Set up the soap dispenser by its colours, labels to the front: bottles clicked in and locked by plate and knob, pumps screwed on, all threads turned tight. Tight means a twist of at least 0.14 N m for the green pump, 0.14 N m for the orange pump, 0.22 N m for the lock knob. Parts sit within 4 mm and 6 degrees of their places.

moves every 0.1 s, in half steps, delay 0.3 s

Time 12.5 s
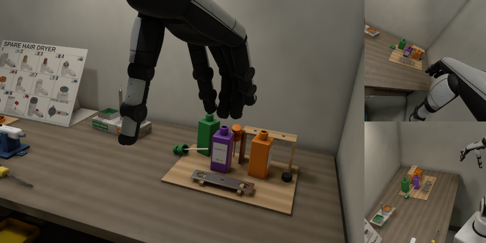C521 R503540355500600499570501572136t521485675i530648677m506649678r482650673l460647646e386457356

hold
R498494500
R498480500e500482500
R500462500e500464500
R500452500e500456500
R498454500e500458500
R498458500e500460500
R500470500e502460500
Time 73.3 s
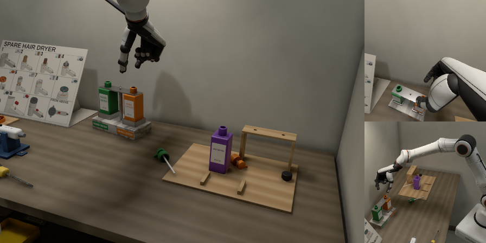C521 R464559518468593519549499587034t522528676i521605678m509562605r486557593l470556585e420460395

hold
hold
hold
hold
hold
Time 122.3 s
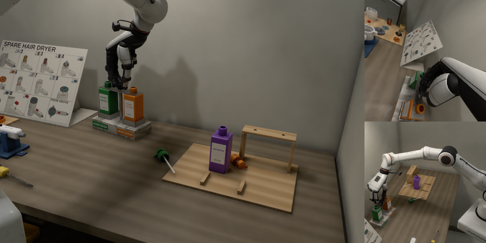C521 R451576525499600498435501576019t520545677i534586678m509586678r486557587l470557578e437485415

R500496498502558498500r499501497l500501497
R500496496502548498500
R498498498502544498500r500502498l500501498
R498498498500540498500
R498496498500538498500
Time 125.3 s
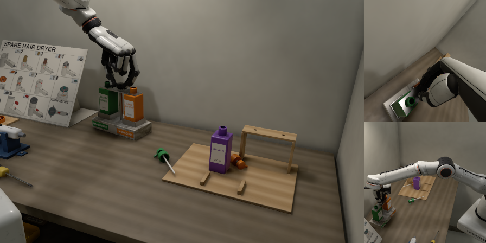C521 R451576525500600499600500495022t521544677i534587678m509588678r485561579l469559572e411488423

R501492494502420502500m500505500r500497509l501497507
R502494496502420502500r501498506l500498505
R502496496504432502500r501496506l501498508
R502496496504444502500t501500500r500497505
R502496496502452502500l501499506
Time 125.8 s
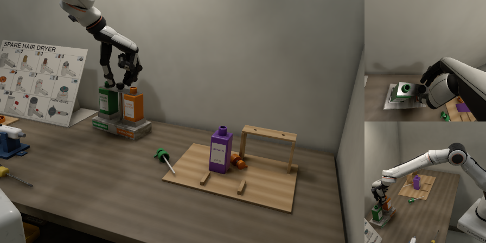C521 R450574525500600498577501564034t520539677i534594678m509594678r486559585l469557577e414469408

R504496498502460502500r500500503
R504496498502462502500r500501502
R504496496502464502500r500501502
R502496496502464502500r500501502
R502498498500464502500
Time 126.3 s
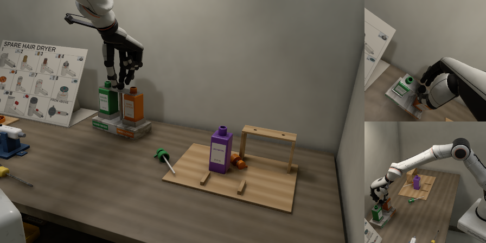C521 R450574525501600499538501593035t521538677i534594678m509595678r486556592l469555584e419464402

R502498498500462502500
R502498498500460502500
R500496498502456504500
R500498498502454504500
R500498498500444502500
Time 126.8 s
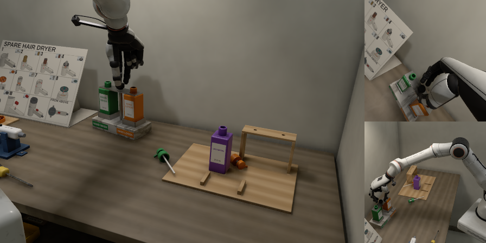C521 R451574525502600499503501600035t521538677i534594678m509595678r486557594l470555585e424466402

R502498498500436502500
R502500498500432504500
R502502498500430504500
R500506498500428502500
R500506496498438502500
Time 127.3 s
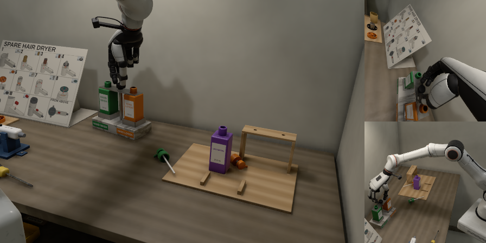C521 R451574525502600500453501588035t521538677i534594678m509595678r486557594l470555585e431473407

R500504496498450502500
R500504498498456502500
R500504496498468502500
R497502494498486502500
R497496494498496502500
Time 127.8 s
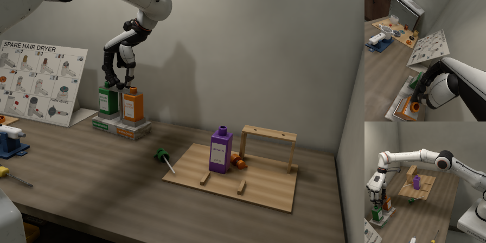C521 R451575525501600501412501548035t521538677i534594678m509595678r486557594l470555585e439493419

hold
R500500496
hold
Rt500507500i500494500m500495500
R500498496500502500500
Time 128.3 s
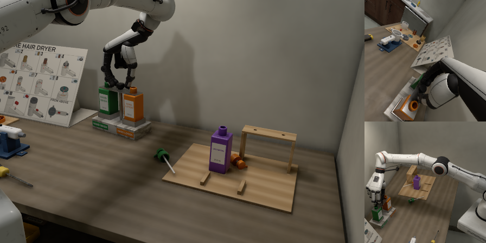C521 R451576525500600500408500538035t521538677i534594678m509595678r486557594l470555585e441504423

Rt500506500i500494500m500495500
R500496498500502500500t500501499i500494499m500495500
R500496498500502500500i500494500m500495500
R500498496500502500500i500499500m500495500
R500498496502502500500m500495500
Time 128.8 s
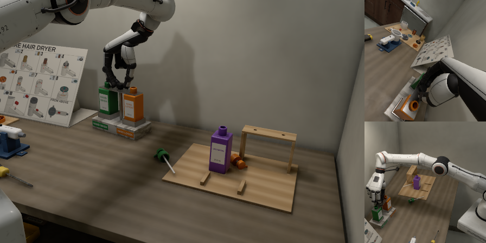C521 R451576525500600500408500539023t521544677i534588678m509589678r486557594l470555585e441504423

R502498496502502500500t500504499i499497499m500499499r500500499
R502496496500512500500t501508498i499494498m500498498r500500496l501501497
R500498496500530500500t501507499l501501496
R500496496500542500500t501507499r500500496
R500496496500554500500t501508498m500497499r500500496l501501496
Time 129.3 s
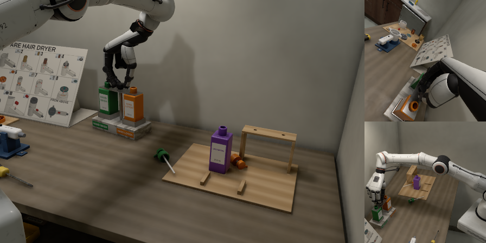C521 R451576525500600500409500542021t521544676i534586678m509585678r486557593l470555585e441502422

R500496496502566498500t502509498i499495499r500500496
R500496496502570498500t502510498m500496499r500501496l501501497
R500496496502570500500r500501496l500501497
R500496496502570498500t503509498i499494498r499501496l500501497
R500496496502562498500r499501496l500501497
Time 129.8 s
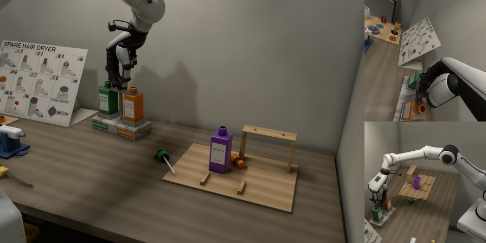C521 R451576525500600498440501580019t520545676i534585678m509586678r486557586l470557578e436482413

R498496498502552498500m500495498l500501497
R500498496502546498500
R498498496500542496500r500502498l500501498
R498498496500540496500
R498498496500536498500
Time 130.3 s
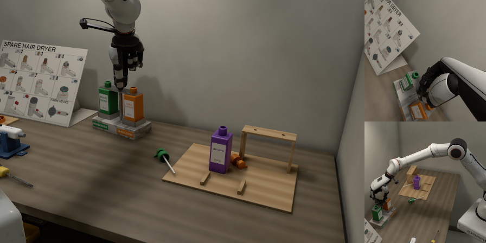C521 R451576525499600499494501600019t520545677i535585678m509585678r486558581l469559573e427469404

R498498498500534498500i498494498r499502499
R498498498500534498500
R498496496500536498500
R498498496500538498500
R498498498500542498500
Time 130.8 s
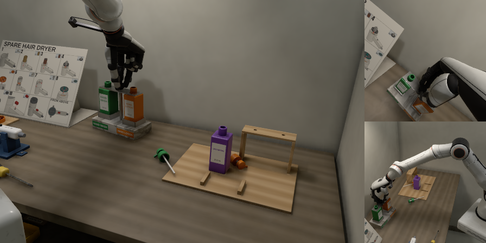C521 R451576525499600499529501596019t521545677i534585678m509585678r486561579l469560572e422465402

R498498498500546498500
R498498498498554498500
R498498498498570498500
R498498498500582498500
R498498498500584498500t504509498
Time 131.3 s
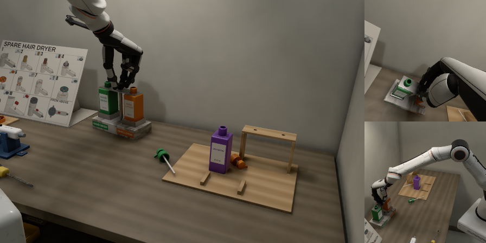C521 R451576525499600500564501577019t521545676i534585678m509586678r485561579l469560572e417466404

R498498500498582498500
R498498500496578498500
R498498500498570498500
R498498498498550498500
R498498498498522500500
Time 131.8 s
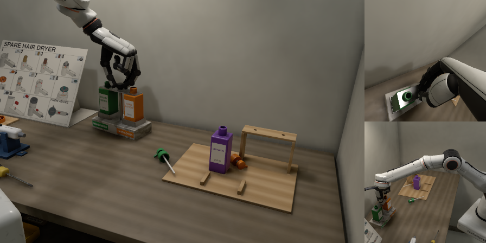C521 R451576525499600500599500512019t521545677i534585678m509585678r485561579l469560572e412477415

hold
hold
R498498498500502500500t502507498i499496499m500497498
Rt501502500i500499500m500499500
R500494498500476500500t500499500i500501500m500501500
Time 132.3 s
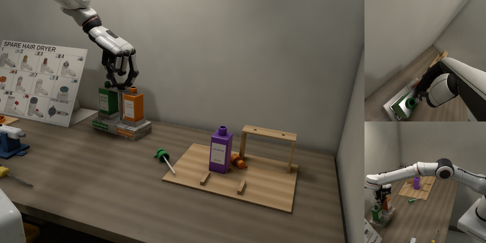C521 R451576525500600500598500482019t521545677i534585678m509585678r485561579l469560572e411490424

R500490498500446500500t500498500i500501500m500501500
R500486496502430500500t500498500i500502500m500502500
R500486496502424500500t500498500i500502500m500502500
R500488496502420500500t500495500i500507500m500507500r500499502l500499502
R500492496502420500500t500496500r500498506l500499504
